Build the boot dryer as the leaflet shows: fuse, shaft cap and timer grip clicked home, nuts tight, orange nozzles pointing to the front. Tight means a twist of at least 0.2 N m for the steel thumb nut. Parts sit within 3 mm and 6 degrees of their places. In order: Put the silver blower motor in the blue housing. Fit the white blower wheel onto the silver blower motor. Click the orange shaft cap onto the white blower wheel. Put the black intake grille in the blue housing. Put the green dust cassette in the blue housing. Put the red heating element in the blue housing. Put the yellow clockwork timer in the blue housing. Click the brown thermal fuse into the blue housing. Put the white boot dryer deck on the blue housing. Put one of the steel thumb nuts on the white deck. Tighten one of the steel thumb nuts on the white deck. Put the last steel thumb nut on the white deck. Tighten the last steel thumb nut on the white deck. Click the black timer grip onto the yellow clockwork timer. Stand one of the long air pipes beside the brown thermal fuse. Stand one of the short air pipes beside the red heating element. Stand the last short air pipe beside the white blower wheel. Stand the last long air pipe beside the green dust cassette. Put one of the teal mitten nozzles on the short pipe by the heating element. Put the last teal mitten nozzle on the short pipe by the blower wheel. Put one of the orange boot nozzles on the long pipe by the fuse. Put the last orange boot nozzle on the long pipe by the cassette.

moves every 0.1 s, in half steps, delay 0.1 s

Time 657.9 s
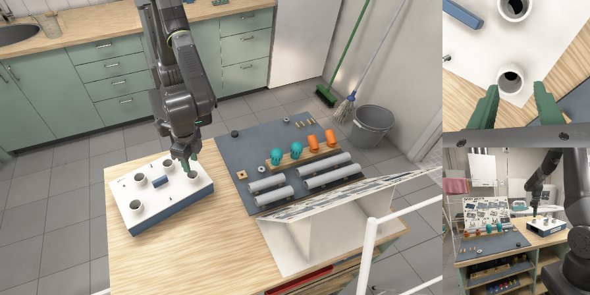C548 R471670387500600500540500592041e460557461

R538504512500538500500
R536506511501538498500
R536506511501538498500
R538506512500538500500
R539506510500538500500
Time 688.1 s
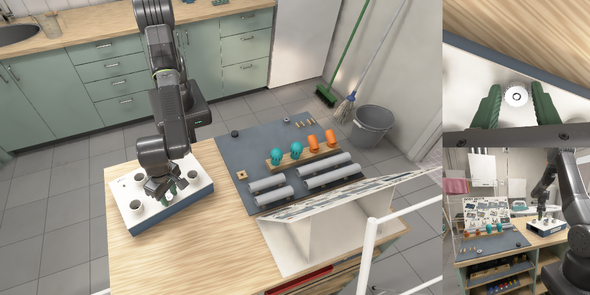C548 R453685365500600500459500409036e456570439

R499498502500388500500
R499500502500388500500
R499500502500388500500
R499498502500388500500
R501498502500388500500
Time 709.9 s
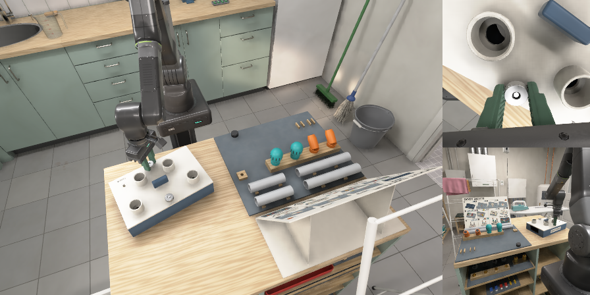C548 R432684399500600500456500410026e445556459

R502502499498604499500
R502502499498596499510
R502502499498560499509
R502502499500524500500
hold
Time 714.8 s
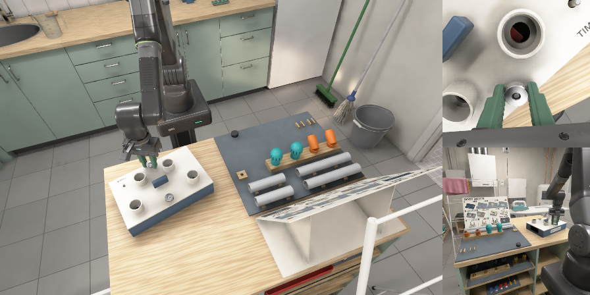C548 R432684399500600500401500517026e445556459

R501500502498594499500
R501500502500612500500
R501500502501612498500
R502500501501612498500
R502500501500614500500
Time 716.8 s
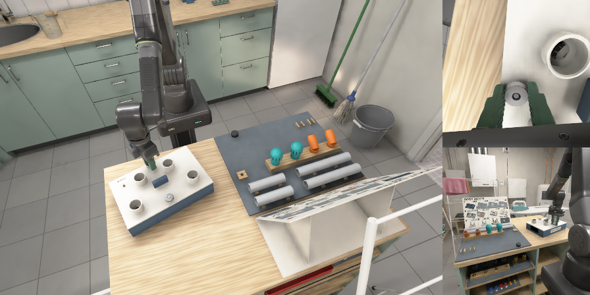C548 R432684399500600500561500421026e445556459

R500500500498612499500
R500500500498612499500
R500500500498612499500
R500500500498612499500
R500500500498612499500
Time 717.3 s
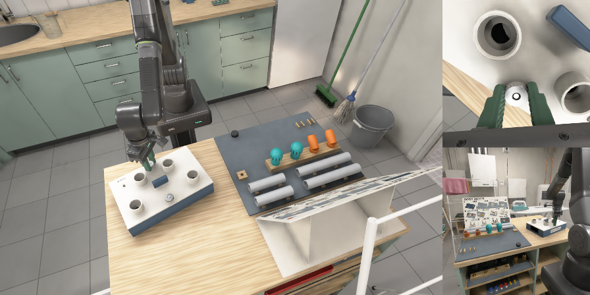C548 R432684399500600501463501407026e445556459

R500500500498612499500
R500500500500606500510
R499500502500566500509
R499500502498524499500
hold
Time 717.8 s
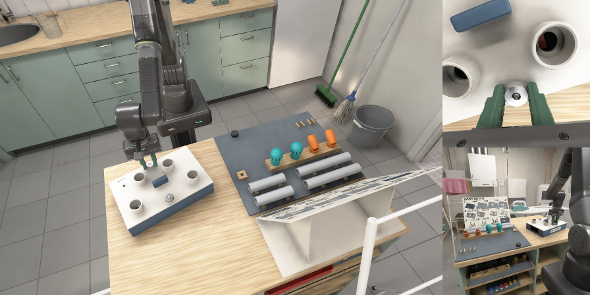C548 R432684399500600500404500472029e445556459

hold
hold
hold
hold
R501498502499454502500
R502498501499408502500
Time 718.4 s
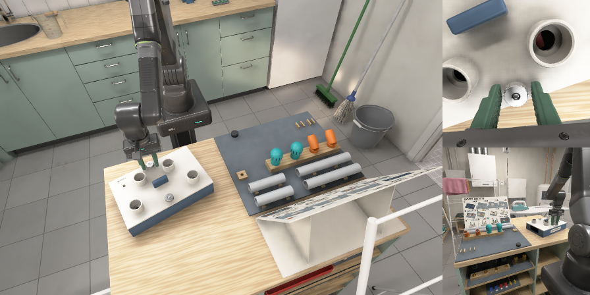C548 R432684399500600500405500470035e445556459

R502498501500390500500
R499500502500388500500
R499500502500388500500
R499498502500388500500
R499498502499388502500
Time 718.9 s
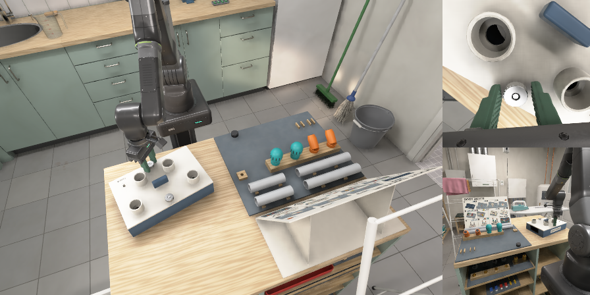C548 R432684399500600500476500403035e445556459

R501500502499388502500
R501500502500388500500
R499498502500388500500
R499498502500388500500
R501498502500388500500
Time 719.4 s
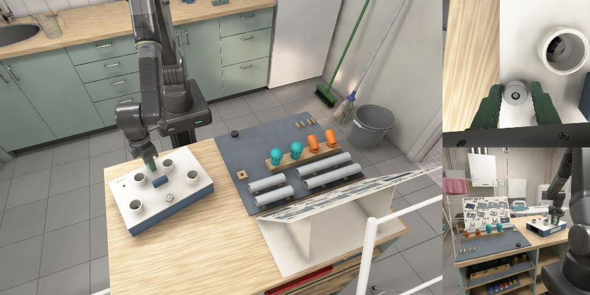C548 R432684399500600500572499430035e445556459

R499500502499388502500
R499500502499388502500
R501498502500388500500
R502498501500388500500
R500498500499388502500
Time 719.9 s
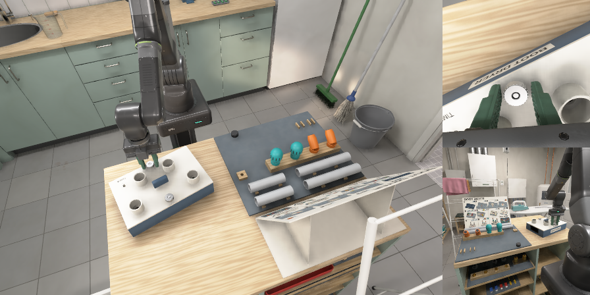C548 R432684399501600500596499527035e445556459

R499500502499388502500
R499500502500390500500
R499498502500390500500
R501498502499388502500
R501498502499388502500
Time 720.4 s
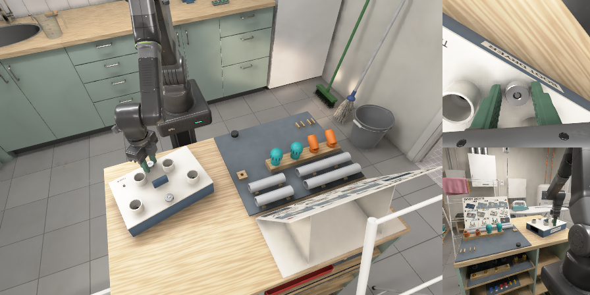C548 R432684399500600500526500597035e445556459

R501500502500388500500
R499500502500388500500
R499498502500388500500
R499498502500388500500
R499498502500388500500
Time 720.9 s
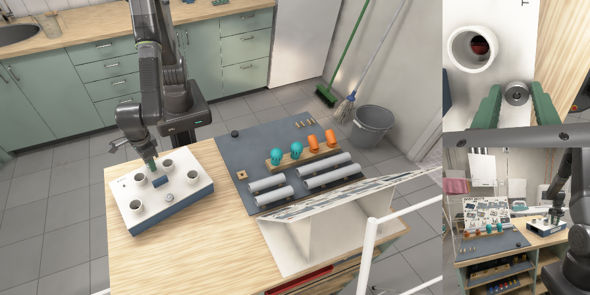C548 R432684399500600500430500571035e445556459

R499500502500396500500
R502500501500434500500
hold
R501498502
R499498502498500499477
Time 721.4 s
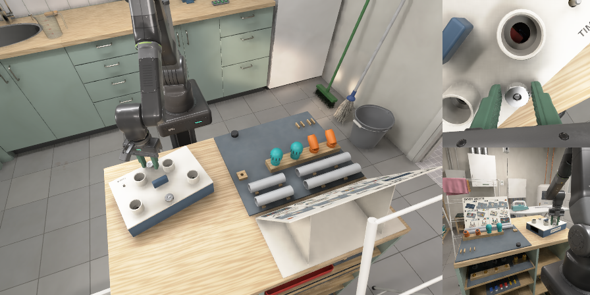C548 R432684399500600501402500518035e445557459

hold
hold
hold
hold
hold
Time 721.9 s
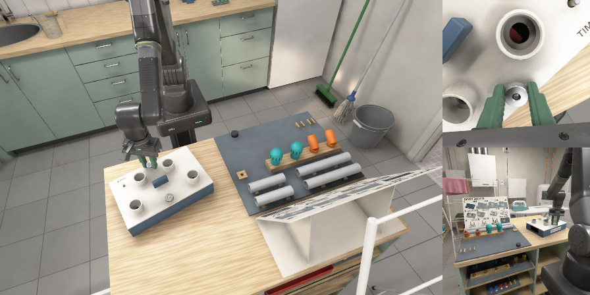C548 R432684399500600500402500518026e445556459

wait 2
R501498502500546500500
R501498502500592500500
R501498502500612500500
R501498502500614500500
R501498502500612500500
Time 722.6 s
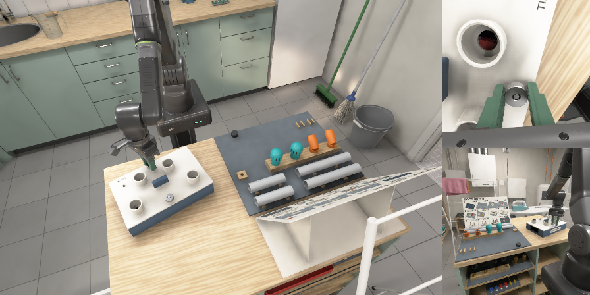C548 R432684399500600500432500574026e445556459

R502498501500612500500
R504500501501612498500
R504500501501614498500
R502500501500614500500
R502500501500612500500
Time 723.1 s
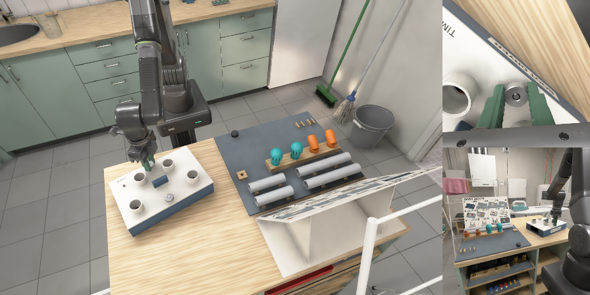C548 R431684399500600500529500596026e445556459

R502500499500612500500
R502500499498614499500
R502500499498614499500
R502500499498612499500
R502500499498612499500
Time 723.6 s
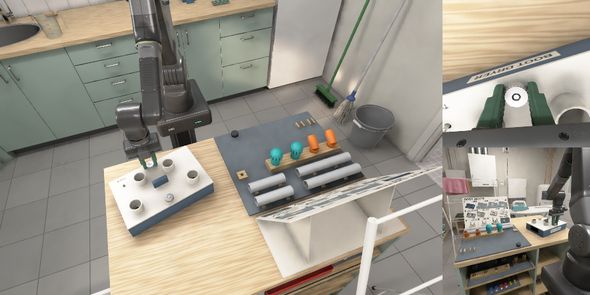C548 R432684399500600500597500523026e445556459

R501500498498614499500
R501500498498614499500
R501500498498612499500
R501500498498612499500
R501500498498612499500
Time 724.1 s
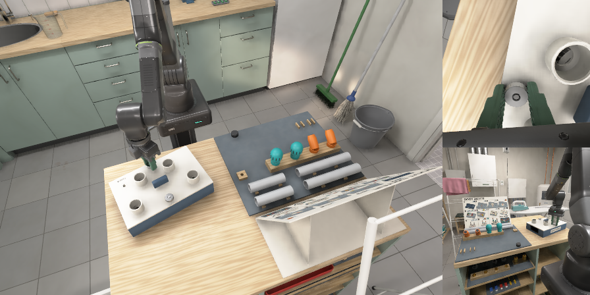C548 R432684399500600500569501428026e446556459

R499500498498614499500
R498500499498614499500
R498500499498612499500
R498500499498612499500
R498500499498614499500
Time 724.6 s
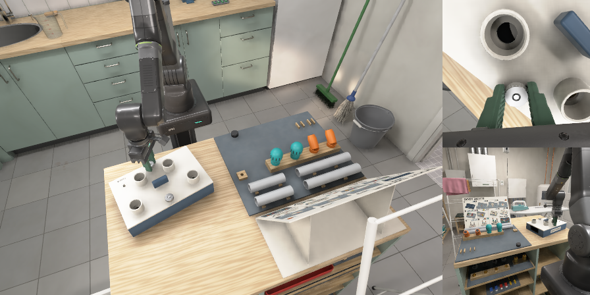C548 R432685399500600501473501404026e445557459

R499500502498614499500
R499500502500612500500
R499500502500604500510
R499500502500566500509
R499500502500524500500
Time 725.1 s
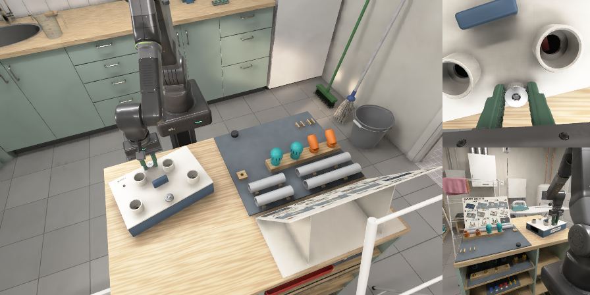C548 R432685399500600500405500470026e445557459

R499500502500504500500
hold
hold
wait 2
R501498502499454502500
R501498502499408502500
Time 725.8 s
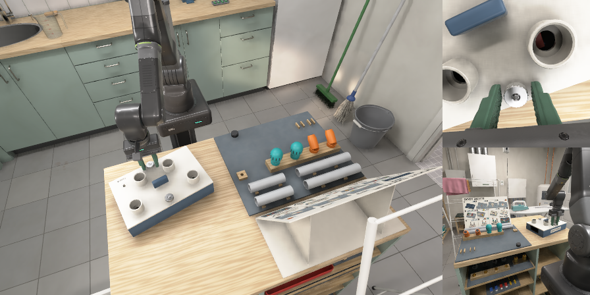C548 R432685399500600500404500471035e445557459

R501498502500390500500
R499498502500390500500
R499498502500390500500
R499500502500388500500
R500500500500388500500
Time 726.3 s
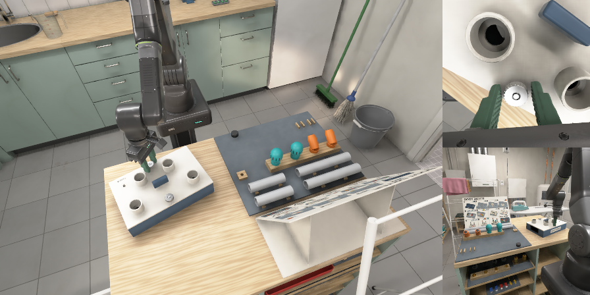C548 R432685399500600500474500403035e445556459

R500500500500390500500
R501498502500390500500
R501498502500388500500
R501498502500388500500
R499500502499390502500
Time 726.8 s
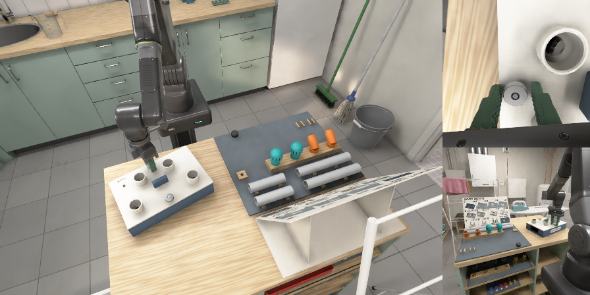C548 R432685399500600500570500429035e445557459

R499500502499390502500
R499498502500388500500
R499498502500388500500
R499498502500390500500
R501498502500390500500
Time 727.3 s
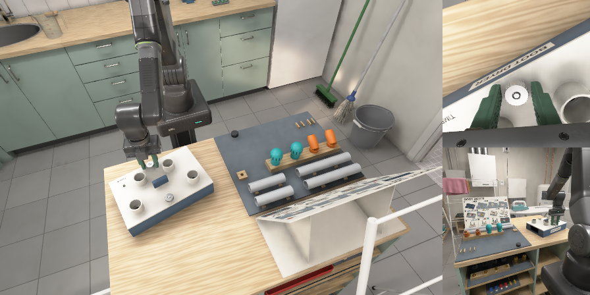C548 R432685399500600500597500524035e445557459

R501500502499390502500
R499500502499388502500
R499498502500388500500
R500498500500390500500
R501498502500390500500
